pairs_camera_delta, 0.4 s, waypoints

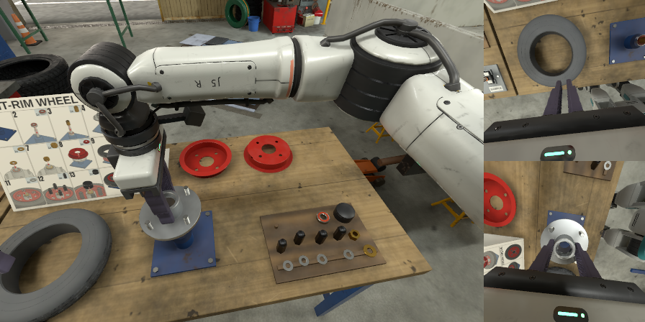R -147 87 427, 0 69 72, 17 71 -68, 50. L -397 167 346, 0 69 72, 99 -12 11, 12. Base. Camera 1363, 0 -69 -72

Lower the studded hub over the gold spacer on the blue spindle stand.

R: position x=+0 y=+22 z=+24 grip=-12 | L: position x=+0 y=+0 z=+0 rotation rx=+0.3 ry=-0.2 rz=+0.1 | base forward=+0 left=+0 turn_left=+0.0
